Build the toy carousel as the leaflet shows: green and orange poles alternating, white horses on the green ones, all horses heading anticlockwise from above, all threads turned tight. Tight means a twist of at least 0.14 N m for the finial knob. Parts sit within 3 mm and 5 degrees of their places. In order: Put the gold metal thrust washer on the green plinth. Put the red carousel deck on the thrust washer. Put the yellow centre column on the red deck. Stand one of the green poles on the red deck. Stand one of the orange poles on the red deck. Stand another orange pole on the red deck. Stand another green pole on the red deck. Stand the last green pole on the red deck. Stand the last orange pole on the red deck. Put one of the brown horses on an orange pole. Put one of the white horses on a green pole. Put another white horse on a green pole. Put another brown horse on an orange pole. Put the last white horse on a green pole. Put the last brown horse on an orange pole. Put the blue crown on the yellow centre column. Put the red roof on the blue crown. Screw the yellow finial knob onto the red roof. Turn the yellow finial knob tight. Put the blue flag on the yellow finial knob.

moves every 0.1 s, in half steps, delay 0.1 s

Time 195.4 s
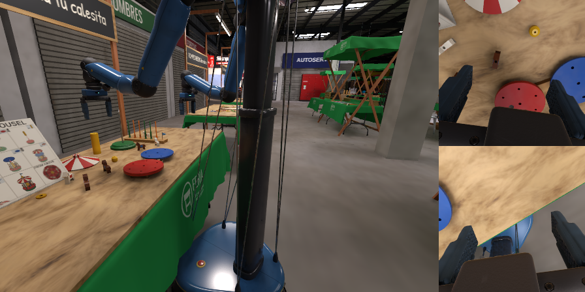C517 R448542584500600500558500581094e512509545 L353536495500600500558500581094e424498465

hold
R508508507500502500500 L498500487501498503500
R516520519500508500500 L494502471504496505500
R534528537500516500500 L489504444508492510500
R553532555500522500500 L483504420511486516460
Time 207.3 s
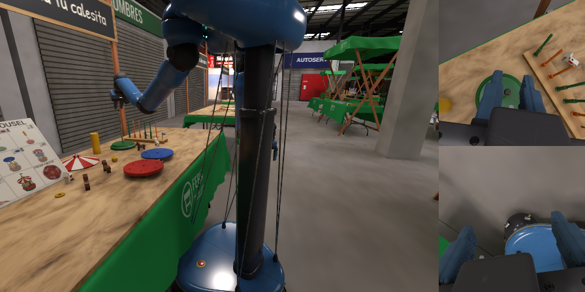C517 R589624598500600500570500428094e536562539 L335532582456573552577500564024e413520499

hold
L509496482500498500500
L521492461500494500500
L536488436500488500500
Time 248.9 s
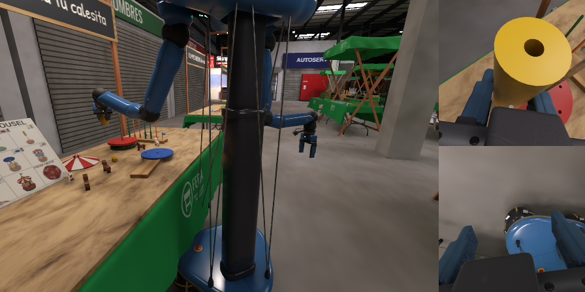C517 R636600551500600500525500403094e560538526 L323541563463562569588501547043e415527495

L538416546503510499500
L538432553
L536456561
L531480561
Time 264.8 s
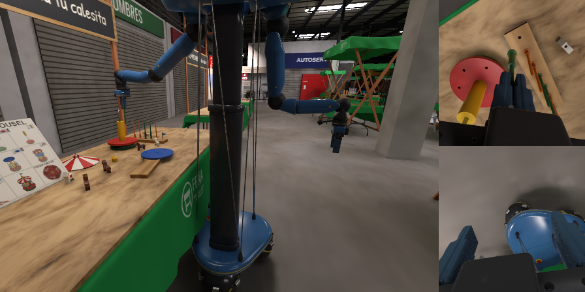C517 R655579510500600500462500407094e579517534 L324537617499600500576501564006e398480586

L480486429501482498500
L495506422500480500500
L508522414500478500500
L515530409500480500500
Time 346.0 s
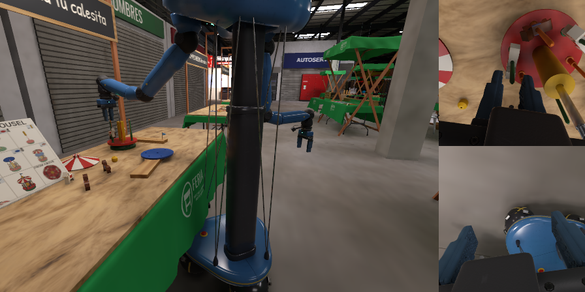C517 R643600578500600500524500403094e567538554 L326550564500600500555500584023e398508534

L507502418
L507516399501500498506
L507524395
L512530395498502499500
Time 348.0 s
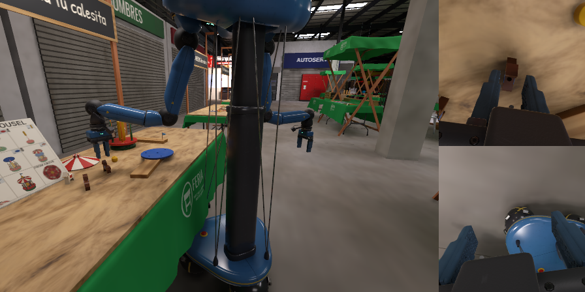C517 R643600578500600500524500403094e567538554 L360582479500600500562500578029e436535501

L500500500
hold
hold
hold
L500498500
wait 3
L501514498
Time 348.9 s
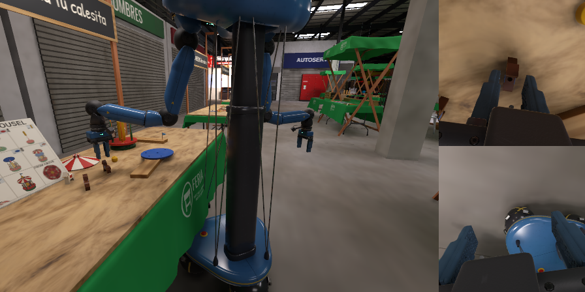C517 R643600578500600500524500403094e567538554 L360582479500600500562500578029e437535501

L502530501
L502532501
L500526500500500500470
L500514500
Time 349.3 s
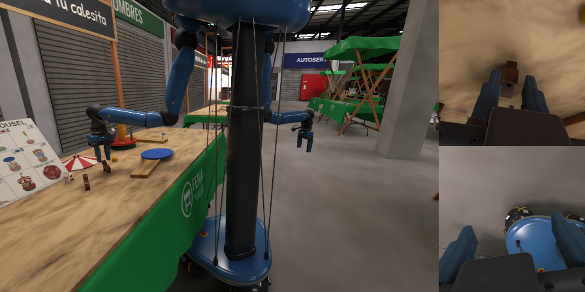C517 R643600578500600500524500403094e567538554 L361587479500600500562500578029e437535501

hold
hold
hold
hold
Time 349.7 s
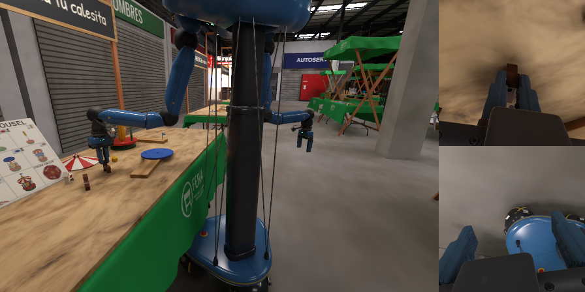C517 R643600578500600500524500403094e567538554 L361589479500600500562500578015e437535501

L500498500
L499488502
L500476507
L504470533
L509470562
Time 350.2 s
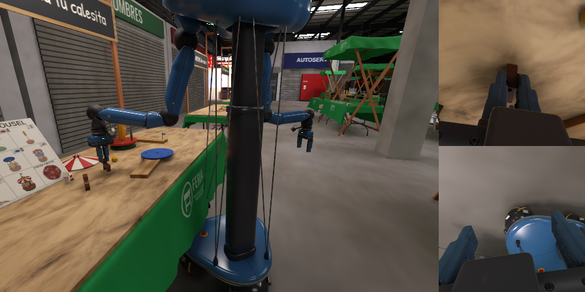C517 R643600578500600500524500403094e567538554 L361585481500600500562500578015e438535502

L513474587
L514476604
L513478610
L513482610501498498500
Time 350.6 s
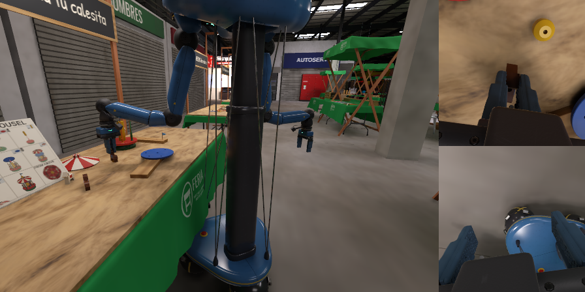C517 R643600578500600500524500403094e567538554 L363579501500600499562501578015e442536507

L513482610
L512482612503498499500
L509482613502496501500
L509482613
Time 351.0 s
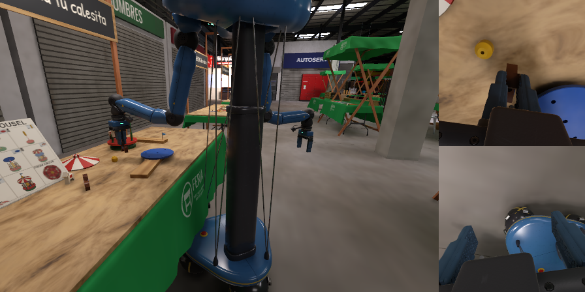C517 R643600578500600500524500403094e567538554 L366575526500600500561500579015e442536513

L507480612501498498500
L505480613501496498500
L500478612
L498476611503496499500
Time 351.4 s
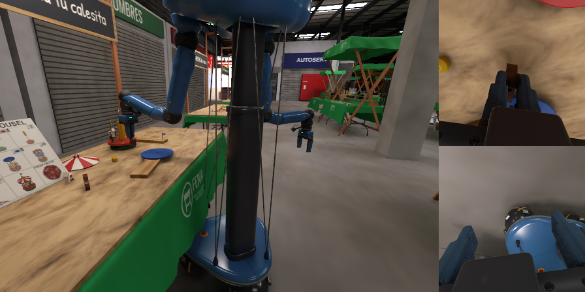C517 R643600578500600500524500403094e567538554 L367571550500600499559501581015e436534521

L494472611
L491468609502496501500
L486466608
L478464606500498500500
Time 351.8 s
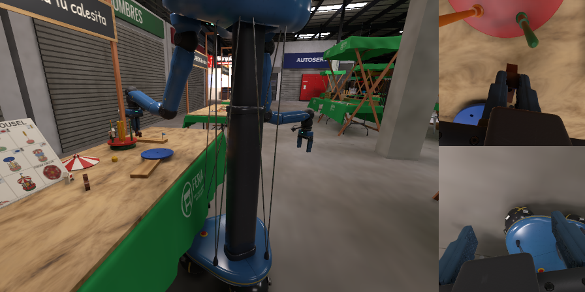C517 R643600578500600500524500403094e567538554 L365565575500600500556500583015e427528533

L466456599500498500500
L456448588502496501500
L446438570
L439432547
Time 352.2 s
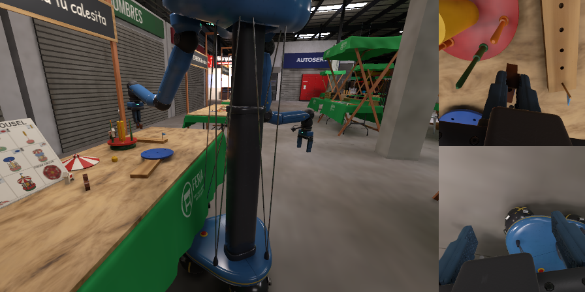C517 R643600578500600500524500403094e567538554 L357555595500600500555500584015e414515548

L439444519
L444464496
L458484481
L471496475
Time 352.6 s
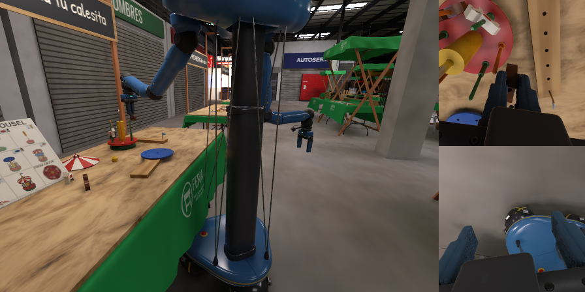C517 R643600578500600500524500403094e567538554 L344544599500600500554500584015e405505551

L484502484
L496500495
hold
hold
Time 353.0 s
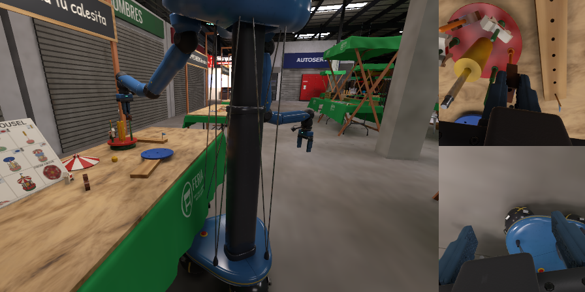C517 R643600578500600500524500403094e567538554 L341545596500600500555500584015e404505550

L503506499500502500500
L504512498
L503516499
L500520500
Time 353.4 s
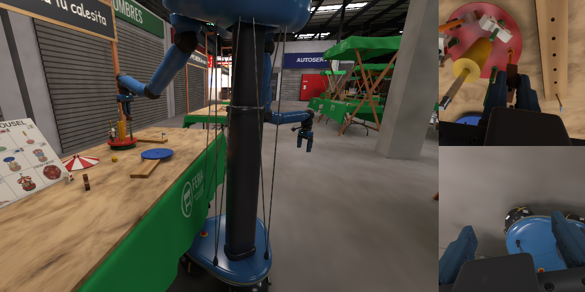C517 R643600578500600500524500403094e567538554 L342546595500600500555500583015e405506549

L500534500
L500550500
L500564500
L501572498
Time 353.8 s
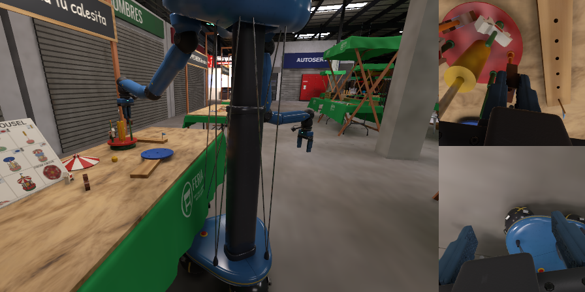C517 R643600578500600500524500403094e567538554 L342555596500600500555500583015e406507549

L501570498
L500564500
L500546500
L500528500
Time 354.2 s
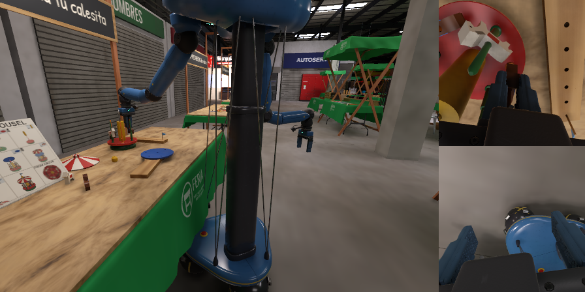C517 R643600578500600500524500403094e567538554 L342571595500600500555500583015e406508548

L500514500
hold
hold
hold
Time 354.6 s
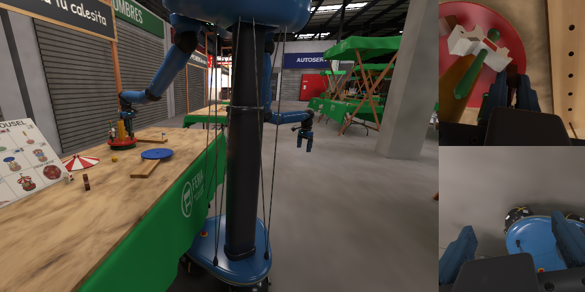C517 R643600578500600500524500403094e567538554 L342573596500600500555500583015e406508548

L500498500500500500510
L500498500500500500509
hold
hold
L500500500
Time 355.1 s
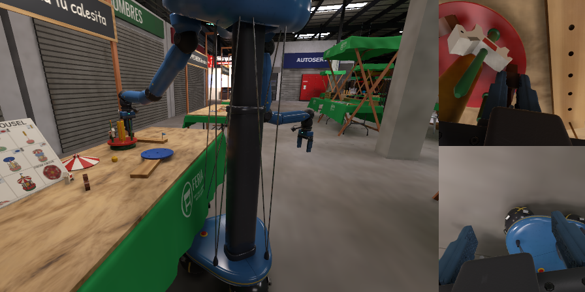C517 R643600578500600500524500403094e567538554 L342573596500600500555500583022e406508548

hold
L500496500
L500480500
L500460500
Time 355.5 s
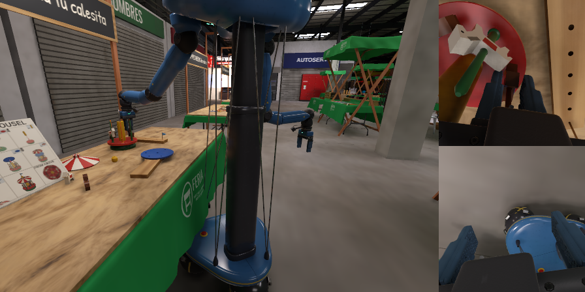C517 R643600578500600500524500403094e567538554 L342572596500600500555500583024e406508548

L500436500
L501422498
L501422498
L498432499
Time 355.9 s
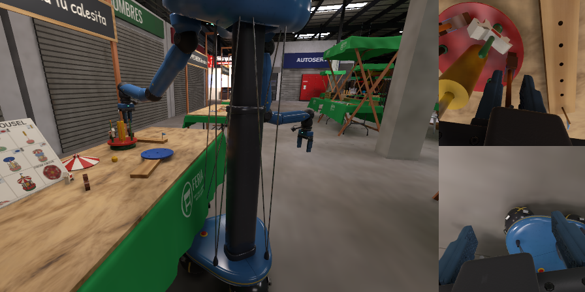C517 R643600578500600500524500403094e567538554 L342556595499600500555500583024e406508548

L483444497498496499500
L466460491498486499500
L444474473500466500500
L428484452500448500506
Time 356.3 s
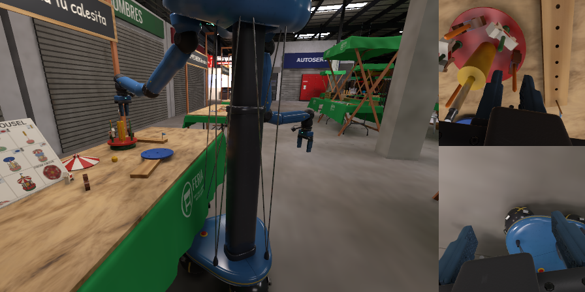C517 R643600578500600500524500403094e567538554 L337547594500600500548500588024e403503549

L431496428501436498500
L443508412500430500500
L459516401500428500500
L474522396500428500500
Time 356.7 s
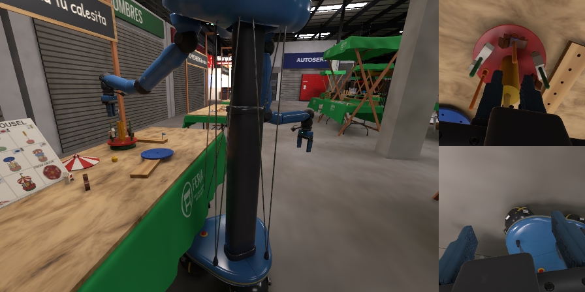C517 R643600578500600500524500403094e567538554 L323547577500600500500500600030e394498543

L487524394499428502500
L494526394499428502500
L498526394500430500500
L503526394500432500500
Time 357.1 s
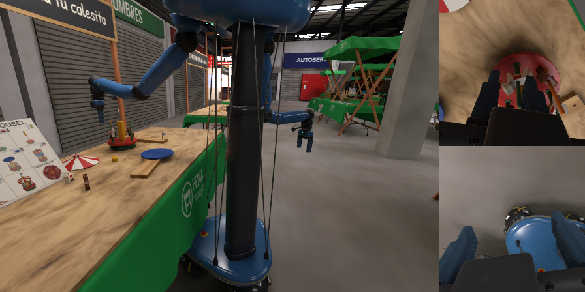C517 R643600578500600500524500403094e567538554 L320553550500600500442500581030e396508528

L506528394500434500500
L508528393498434499500
L509528396498436499500
L510528394500438500500
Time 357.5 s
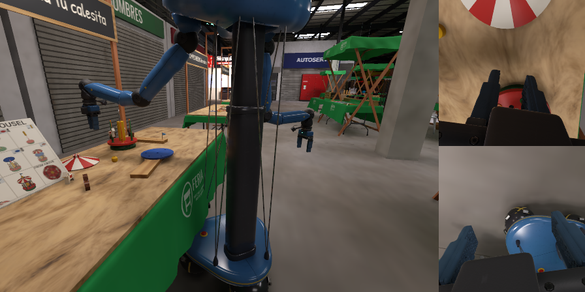C517 R643600578500600500524500403094e567538554 L322560527500600500410500543030e400514516

L513526393500442500500
L515526394498448499500
L515526397498452499500
L518526396500456500500
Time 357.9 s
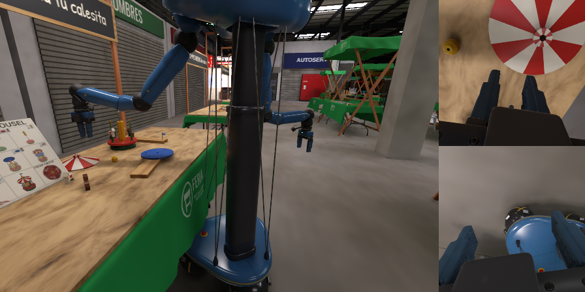C517 R643600578500600500524500403094e567538554 L326566503501600500400501502030e404518506

L519526395499466502500
L519526395497478501500
L521522396500490500500
L524522395
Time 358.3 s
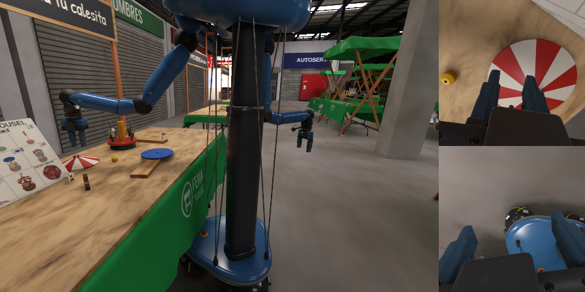C517 R643600578500600500524500403094e567538554 L330571483500600500401500484030e407520499

L524524395
L524524398
L525524405
L523526418
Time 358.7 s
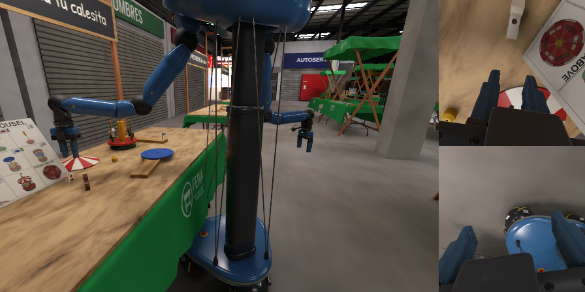C517 R643600578500600500524500403094e567538554 L336577458500600501401500484030e410520487

L516526442
L510524468
L504514489
hold
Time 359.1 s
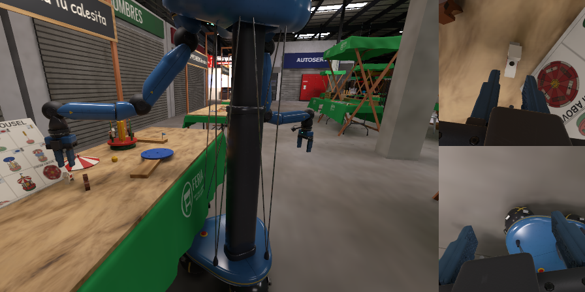C517 R643600578500600500524500403094e567538554 L339582449500600501401500484030e410519484

L500500500
hold
L500502500
L500514500
L500528500498500499500
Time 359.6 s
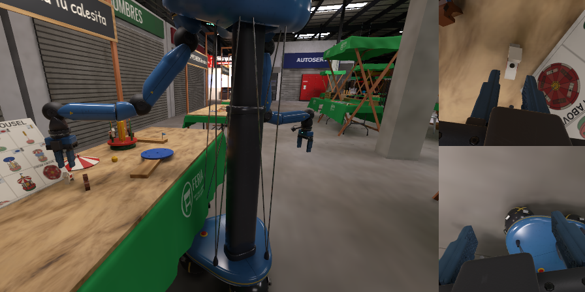C517 R643600578500600500524500403094e567538554 L339582449500600500401500484030e410519484

L500532500
L500532500499500502500
L500530500
L503526499
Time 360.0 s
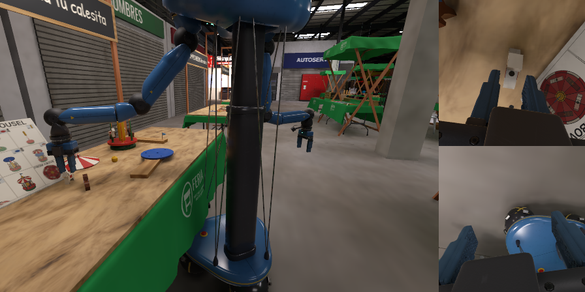C517 R643600578500600500524500403094e567538554 L339590449500600500401500484030e410518484

L501520498
L500518500
hold
hold
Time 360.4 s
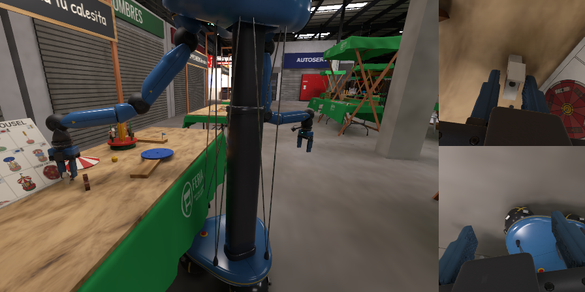C517 R643600578500600500524500403094e567538554 L339594449500600500401500484030e409518483

L500500500500500500470
hold
hold
hold
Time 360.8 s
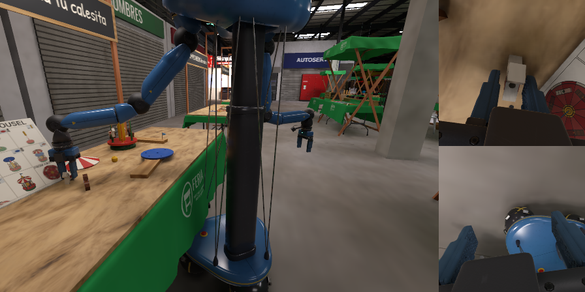C517 R643600578500600500524500403094e567538554 L339594449500600500401500484030e409518483

hold
hold
L500496500
L500484500
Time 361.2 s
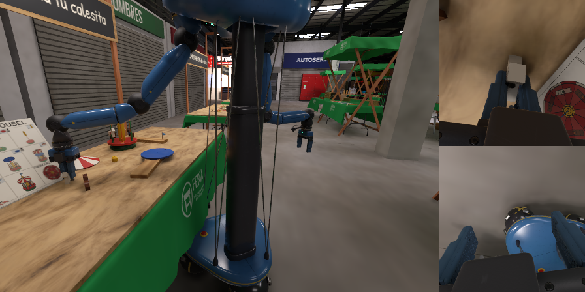C517 R643600578500600500524500403094e567538554 L339594449500600500401500484015e409518483

L500472500
L500468500
L500472500
L500484500
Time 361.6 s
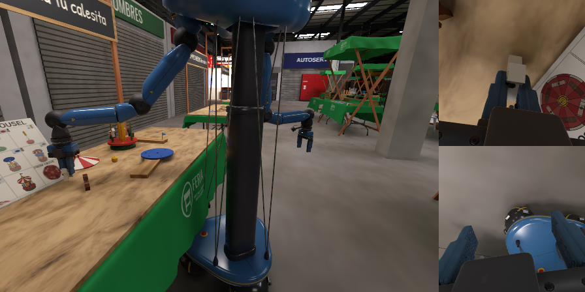C517 R643600578500600500524500403094e567538554 L339588449500600500401500484015e410519484

hold
hold
B499500500
B490498501
B475496502
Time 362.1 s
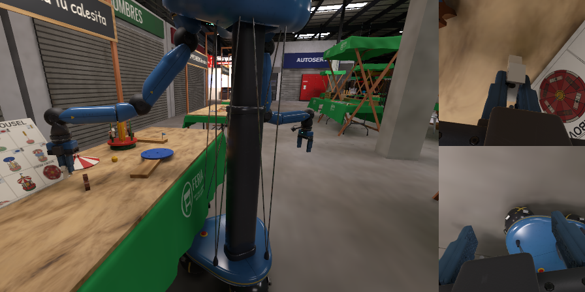C517 R643600578500600500524500403094e568538553 L339587449500600499401500484015e411519482

B462495503
B458494504
B462494503
B475497502
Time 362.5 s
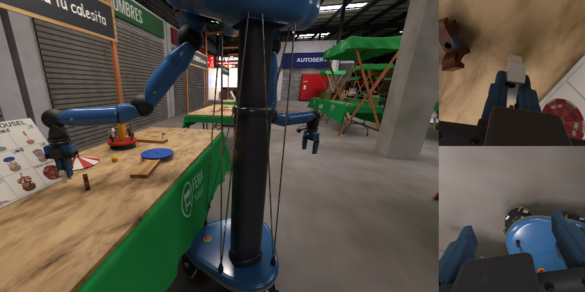C517 R652600565500600500525500403094e576538539 L349587433500600500402500483015e421519467

L497500510
hold
hold
hold
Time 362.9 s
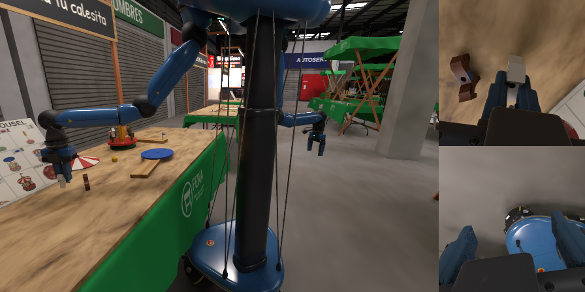C517 R653600562500600500525500403094e577538537 L350587430500600499402500483015e422519465

hold
hold
hold
hold
